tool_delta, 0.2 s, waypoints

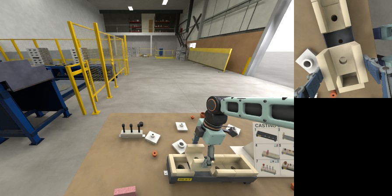R 260 467 304, -2 100 0, 1 0 -100, 95. Base. Camera 652, 0 46 89, 100 0 0

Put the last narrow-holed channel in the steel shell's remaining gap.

R531503514500501502487 B500500500
